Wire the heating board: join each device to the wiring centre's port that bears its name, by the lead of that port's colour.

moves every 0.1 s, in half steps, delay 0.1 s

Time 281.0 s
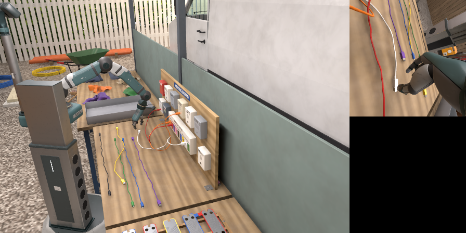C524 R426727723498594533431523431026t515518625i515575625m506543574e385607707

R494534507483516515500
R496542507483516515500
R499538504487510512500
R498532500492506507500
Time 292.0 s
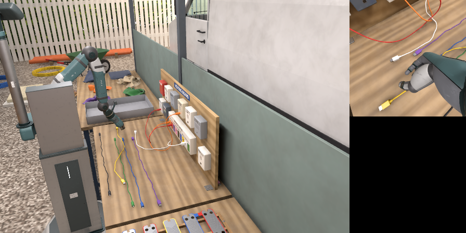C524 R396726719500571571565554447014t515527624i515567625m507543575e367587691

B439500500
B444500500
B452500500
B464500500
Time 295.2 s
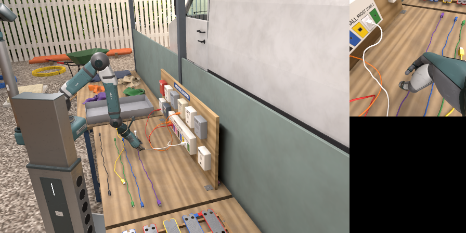C524 R441722640535569563541549423014t515527624i515567625m507543575e399585628

R474514601499466485500
R473516599499468485500
R471516598499468485500
R469516598501466486500
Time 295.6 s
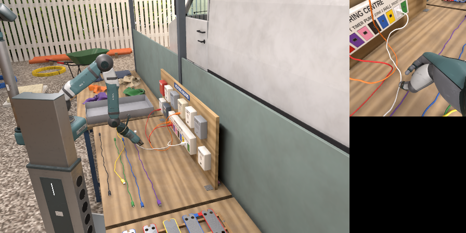C524 R435724661525567569563543435014t515527624i515567625m507543575e401591641

R467514599501466484500
R465512597501468484500
R463510594501468484500
R464510593504468482500
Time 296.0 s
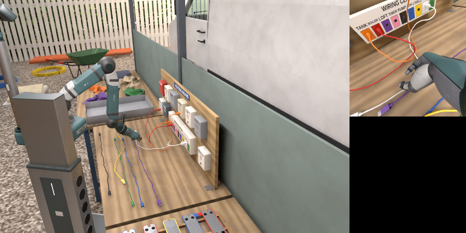C524 R428728683514565575583533456014t515527624i515567625m507543575e399599659

R464508591504470480500
R463504588504470480500
R464500584507472479500
R465500578507472479500
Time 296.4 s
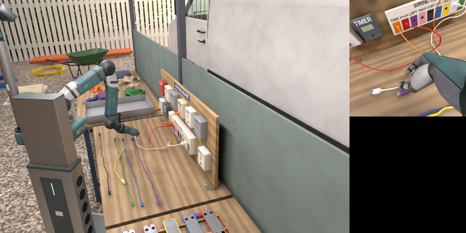C524 R421729699507562578594523474014t515527624i515567625m507543575e396604669

R467504571507474477500
R470508563509478475500
R480522547509484477500
R489532532508490483500
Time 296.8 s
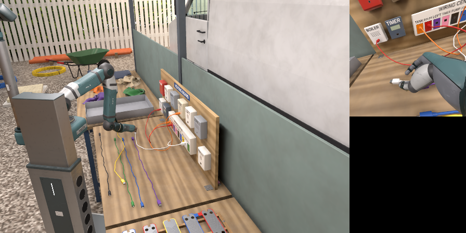C524 R414730714502557582599507492014t515527624i515567625m507543575e392612679

R495524515504494493500
hold
R498500500500500500500
hold
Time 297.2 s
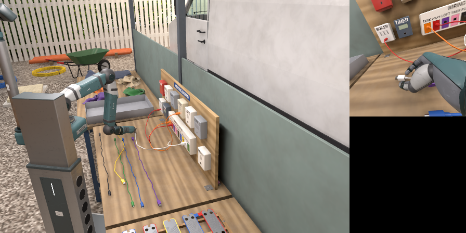C524 R413734719502555584600500498014t515527624i515567625m507543575e391620683

hold
R515506515
R528514531
R530522533
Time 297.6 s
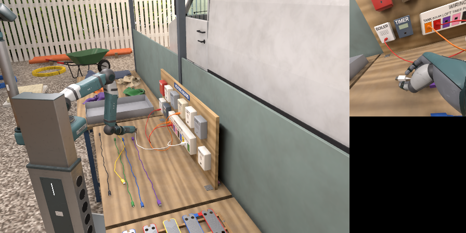C524 R415735721502555584600500498014t515527624i515567625m507543575e391621683

R521526525500500500500
R511526515
R505524507
R502514502500500500500
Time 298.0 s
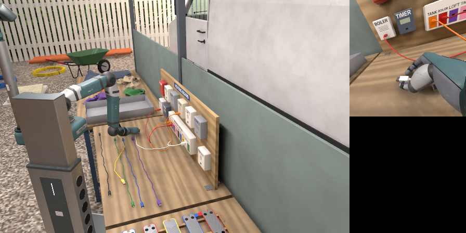C524 R418740726502554584600500498014t515527624i515567625m507543575e392625684

hold
R500502500t499500500
hold
Rt499505500i500495500
hold
Ri500495500
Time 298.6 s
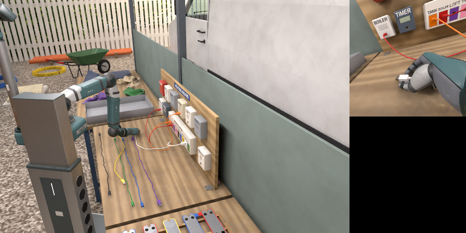C524 R418741726502554584600500498013t516527624i515567626m507543575e392627684

Rt499505500i500494500
R500502500i500494500
Rt499504500i500493500
Rt499501499i500497499
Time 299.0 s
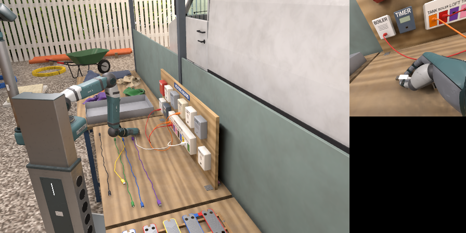C524 R418741726502554584600500498005t516532625i516562626m507543575e392627684

Rt500508498i501491497m500500499
Rt500515495i502485494m500500497
Rt501519493i503481492
Rt501519493i503482493m500500497
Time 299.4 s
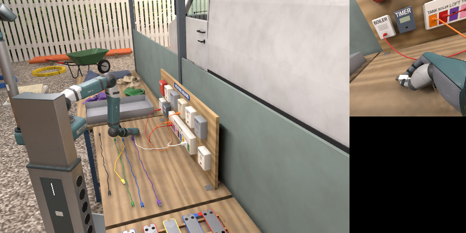C524 R418741726502554584600500498003t516533625i516559626m507543574e392627684

R500494500i503482493m500500497
R500484500m500500497
R501468496t501516495i503485495m500500497
R500458492t500510497i502490497m500500497
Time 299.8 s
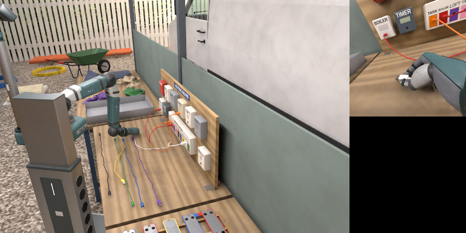C524 R418739726502554584600500498002t516534624i516559625m507544569e392624684

R502456490500502500500t499508498i501492498m500500497
R502462492t500508498i501491497m500500497
R501476496m500500497
Rm500500497
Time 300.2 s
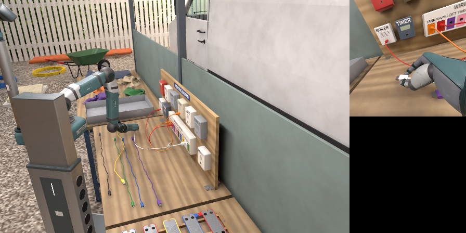C524 R419731724502555584600500497003t515533624i516560626m507544566e391617682

hold
hold
Rt501510497m500501499
hold
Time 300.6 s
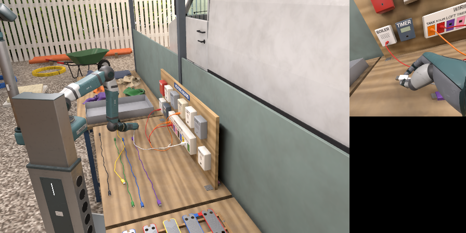C524 R419730724503555584600500497004t515533625i516559626m507544564e391616682

R505480487500502500500
R514450470500506500500
R527436449500512500500
R537438432500518502500
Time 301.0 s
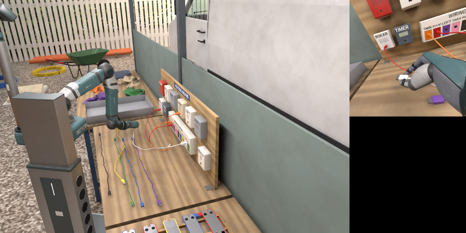C524 R422722718507555583600500492004t516533624i516559626m507545563e391608677

R544448419500520502500t501510497
R545456413500522502500t501512496i501489496
R548462410500524500500t502514496i502487496
R548466410500524500500t502515495i503485495
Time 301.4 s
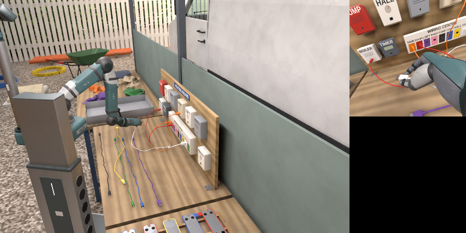C524 R430713703517555582598501478003t516534624i516559625m507545563e394599667

R548470408500524502500t502517494i503483494
R549474406500526502500t501518494i503481493
R551476407500526500500
R551478405500526500500
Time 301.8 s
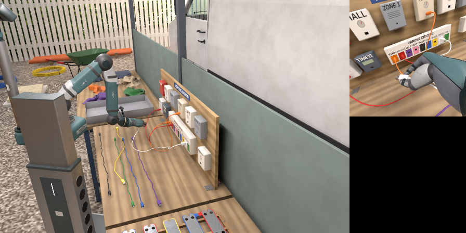C524 R441707684531555577592502461003t516534624i516559626m507545563e397592654

R549480404498526502500i503482493
R549482404498524502500
R549486404500524500500
R551488403500526500500
